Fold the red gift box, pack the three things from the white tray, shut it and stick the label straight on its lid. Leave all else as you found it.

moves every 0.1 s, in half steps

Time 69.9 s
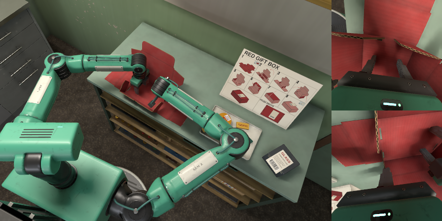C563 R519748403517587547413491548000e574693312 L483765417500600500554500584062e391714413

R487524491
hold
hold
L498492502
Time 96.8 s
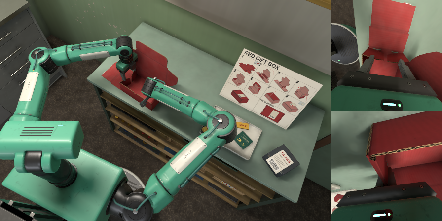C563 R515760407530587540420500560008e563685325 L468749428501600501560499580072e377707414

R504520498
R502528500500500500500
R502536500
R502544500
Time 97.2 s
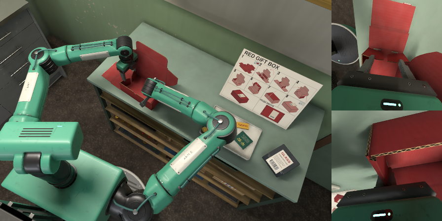C563 R515760407530586541420500560008e564686325 L468749428501600501560499580072e377707414

R502552500
R502558500
R502554500496500502508
hold
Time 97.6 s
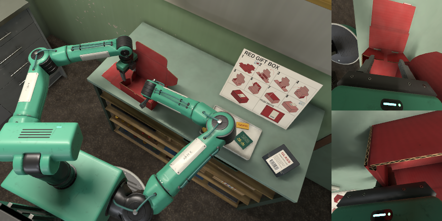C563 R515761407531585542420500560009e563687326 L468749428500600501560499580072e377707414

hold
hold
hold
hold
R504524504 L498508498
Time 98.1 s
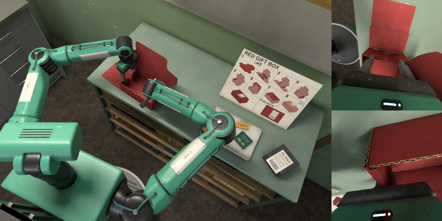C563 R515763407529588539420500559009e563688326 L468749428500600501560499580072e377707414

R504512504 L496494498498500502496
R504510504 L484474501
R504510502 L469458506500496500487
L451460512502480498500
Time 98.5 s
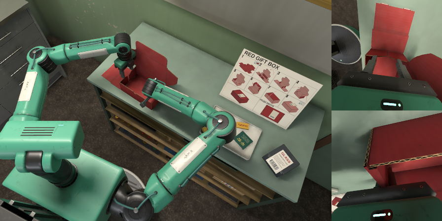C563 R515763407528588539419500559009e564688325 L465744429499600500559500581055e375705414

L436474521502462500491e446484496
R502510498504502496500e496502506 L438490525504446500500
Re496500506 L450498526504438500490
L456504527504436502500
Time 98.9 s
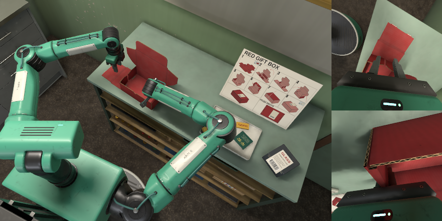C563 R515763407528588539420500559009e564687325 L453741433500600502532498595037e363702413

L458508529504438502490
L459512531504438500500
L459518535504436500491
L463524539504434500500
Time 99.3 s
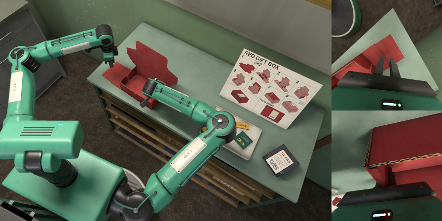C563 R515763407528588539420500560009e564687325 L444743440497600504484496599017e357704412

L467526540504436500492e490508499
L467528540504436502500e488506497
L467530540504438502492
L471538536504444500500
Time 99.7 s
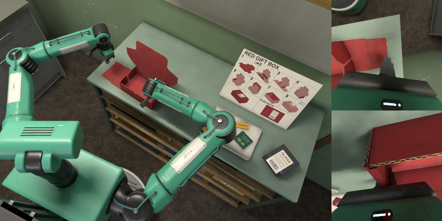C563 R515763407528588539420500560009e564687325 L436750450494600505435493576000e354706411

L478542528504456500500
L487550515502474500500
L496552504502490500500
L504548496
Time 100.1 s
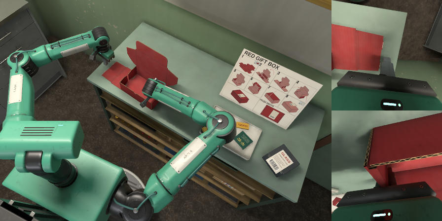C563 R515763407528588539420500560009e564687325 L433761454493600505420492560000e353711411

L509536493
L515518487
L519506483e514500503
Le512494503
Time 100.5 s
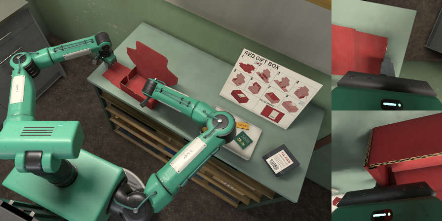C563 R515763407529588539420500560009e564687325 L434766453493600505420491559000e354713411

hold
L509498493
hold
hold
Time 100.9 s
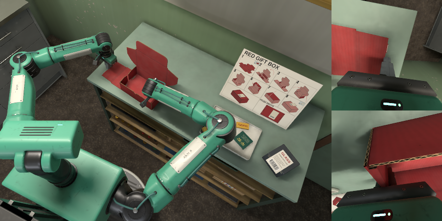C563 R515763407529588539420500560009e564687325 L435766452492600506420490559000e354712411

L508494495
L508490497498500498500
L510478497493500491500
L513468493489500485500
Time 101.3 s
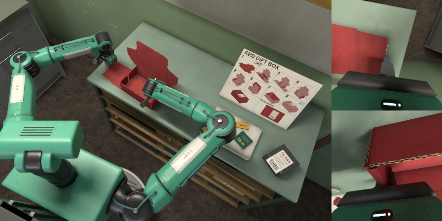C563 R515763407529588538420500560009e564687325 L435764453494600504420493559000e354712411

R500510502 L517462487484500477500
L519462483478502470500
L525464482476502468500
L530468478476500470500
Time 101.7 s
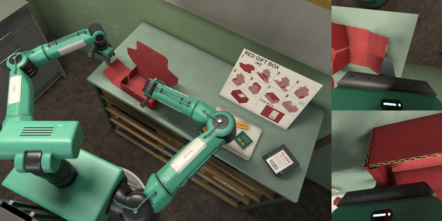C563 R515763407529588538420500560009e564687325 L437757451510599493420512559000e351713411

L536474475478500472500
L538484471482500475500
L536498475487500481500
L530508476493500487500
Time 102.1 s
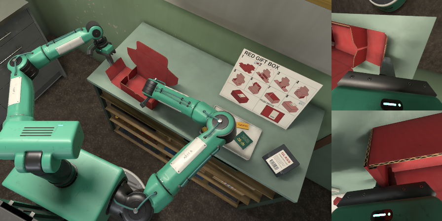C563 R515763407529588539420500560009e564687325 L445752446529593478425536556000e351716410

L519508485496500494500e504506500
L507502492
hold
hold
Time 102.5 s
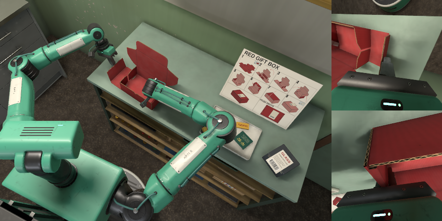C563 R515763407529588539420500560009e564687325 L447753444531592476426539555000e351717410

L504528496498500498500
L506550494494500494500
L513524491494500494500
L519478485496500494510
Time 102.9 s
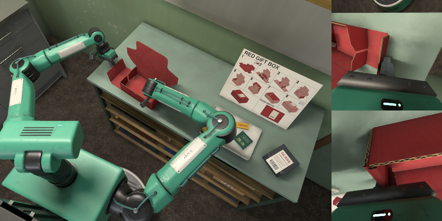C563 R515763407529588539420500560009e564687325 L448760444534591474427542554000e350721410

L528454478498500496508
L532454474498500496521
L532462474
L532472476500500500540e522488506
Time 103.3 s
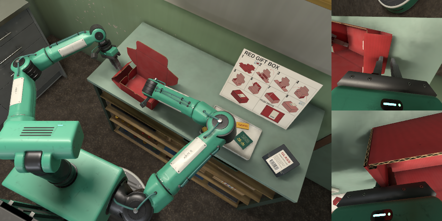C563 R515763407529588539420500560009e564687325 L453751440536589473428545553022e353718411

L532484476500500500524e522488506
L532494476500500500515
L536504473
L536508473
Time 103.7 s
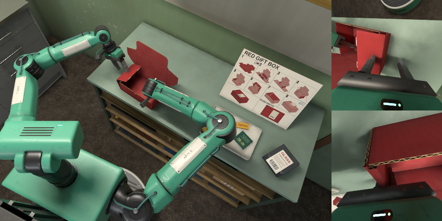C563 R515763407529588539420500560009e564687325 L460748435536589473428546553066e357717412

L523508482
L509506493
hold
hold
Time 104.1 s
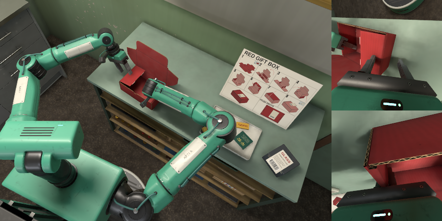C563 R515763407529588539420500560009e563687325 L464749431537589473429546553066e359717412

L513502493508500505491
L525500484513500509482
L532498480515500511500
L531500482517500509500
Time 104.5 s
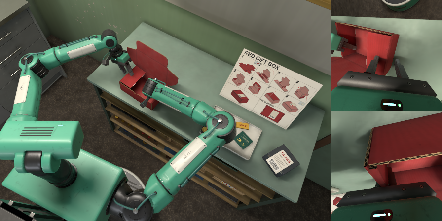C563 R515763407529588539420500560009e564687325 L468749429533592479427539556048e363715413

L525504492521498508500
L516512503528498506500
L511518511530498504500e506482502
L511520515532496502500e506486502
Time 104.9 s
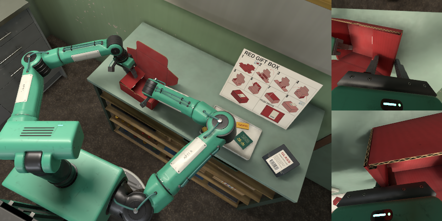C563 R515763407529588539420500560009e563687325 L472751429529596497425525561048e366712413

L511520515534494501500
L511520515534494501500
L509522515534494499497
L509524515532494497500
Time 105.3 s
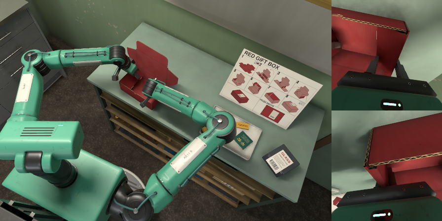C563 R515763407529588539420500560009e563687325 L475755432528593522422509562045e367711413

L509528515530494496500
L509528515526494496495
L503516510516496497500
L498508504506500498490
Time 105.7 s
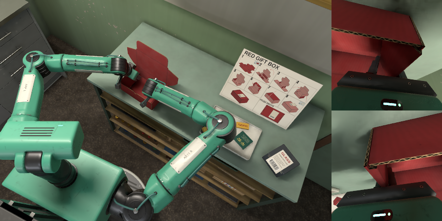C563 R515763407529588539420500560009e563687325 L476760435529587539420500560041e367713413

L492500505500500498490
L490498505498500500490
L487498509500500500490
L492496505500500500490
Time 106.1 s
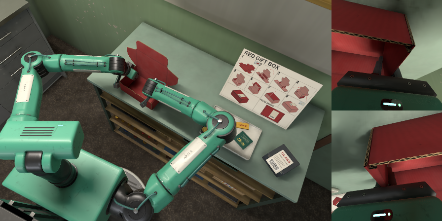C563 R515763407529588539420500560009e564687325 L474760436530587540420500560023e365713413

L491496507500498502490
L494496504500500500492
hold
L498498500
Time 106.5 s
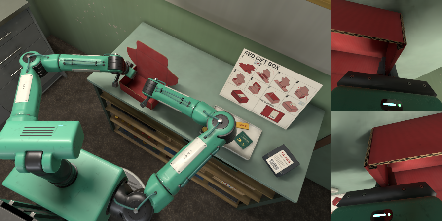C563 R515763407529588539420500560009e564687325 L473760437530587539420500560008e364713413

hold
L500498500500500500497
hold
hold
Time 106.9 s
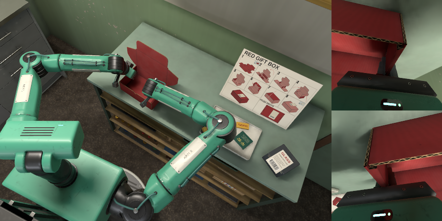C563 R515763407529588539420500560009e564687325 L473760437530587540420500560008e364713413

L500506500
L500514500
L500520500e504504500
L500528500
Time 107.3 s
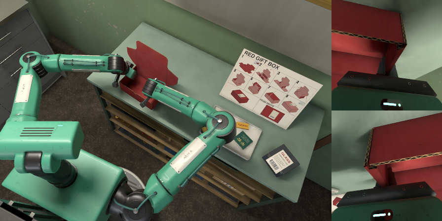C563 R515763407529588539420500560009e563687325 L473760437530587540420500560008e364713413

L500538500
L500546500
L502554500
L502560500
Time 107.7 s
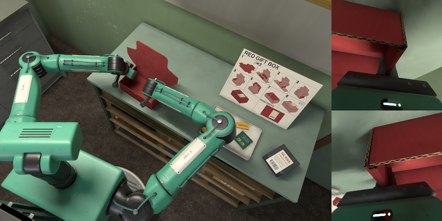C563 R515763407529588539420500560009e563688326 L473761437531586541420500560008e364713413

L500560500498500502508
hold
hold
hold
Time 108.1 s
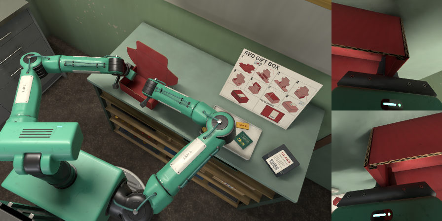C563 R515763407529588539420500560009e563688326 L473763437529587539420500560009e364714413

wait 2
R504508500504500496506 L504526504502500498506
R506504502 L504516504
R506500502 L504506504
R508496503502500496523 L504496504502500498510
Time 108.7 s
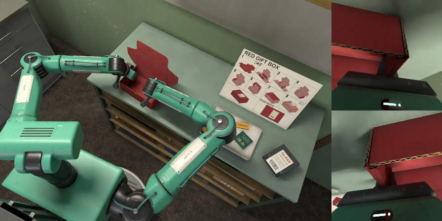C563 R515763408529588539420499560009e564688325 L473763437529587539420500560009e364714413

hold
L498496498
hold
R498496496500500500503 L498500498502500500513
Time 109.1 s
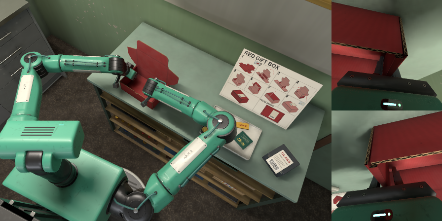C563 R516762408530587539420500560035e564687325 L473763438530587539420500560029e364714413

R493472487491500507500
R486444479481500515504 L500498498500500500500
R478420470472500522500e499468488 L496486494496500504500
R479410464468502526506 L493470487489500507504
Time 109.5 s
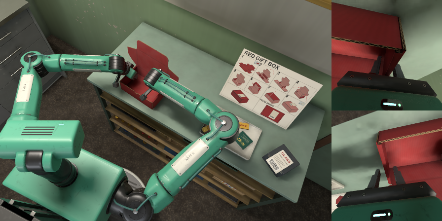C563 R513749403518595525420500560045e564682322 L473761437528588537420500560036e364713413

R511424457472506524500 L489456481485500511500
R550452452479512518506 L488450479481500513500
R578478450487516511500 L488444477479500516500e518464501
R594492451493518508506 L484440477477500516504e520460500
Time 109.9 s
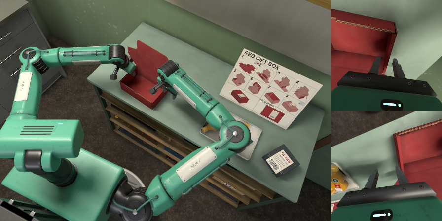C563 R524740393508599510426499567057e571680313 L470750433518595524420500560040e367707413

R598502450496518506500e544518427 L477442480477500514500
R598506451496518504506e537520433 L471448486477502512500
R596502453496518504500e533514436 L460460499478502504500
R596508453496518504506e531520436 L447480512478502496500
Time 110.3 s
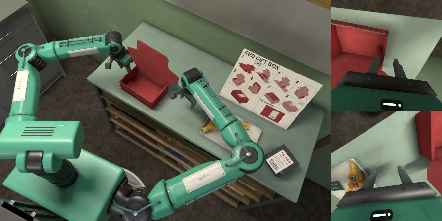C563 R543741384506600507434498576063e580684297 L464741431512599509421504561040e366701413

R598506453496518504500e527520438 L440490523479500492500
R598504453496518504506e523520442 L438492525481502490500
R598504453496518504500e518520445 L438494523481502488500
R598506453496518504505e516520449 L440492523481502488500
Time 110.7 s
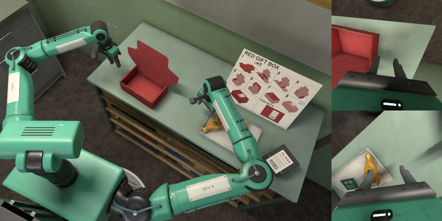C563 R568743373502600503447499585080e585688282 L449739437520598492423521560040e354704411

R594504455496518504500e512516455 L444494522481500490500
R585508459496516504500 L448494520483500491500
R556522470498510502500 L457496517487502493500
R527534486498506500500 L469494514490502493500
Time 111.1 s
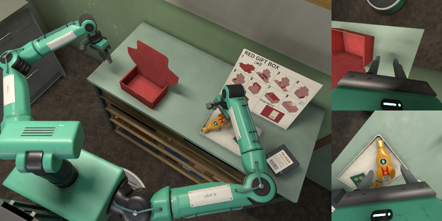C563 R583746366500600501455499589080e588692273 L440738441526595481424532557040e346707409

R508524495 L483498507
R500508498 L492500501
hold
hold
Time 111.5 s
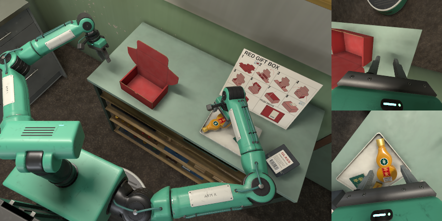C563 R584749365500600500456500590080e588693272 L438737442527594479425534557040e344708409

hold
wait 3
R496496498 L498498496
R496496496
R498496496
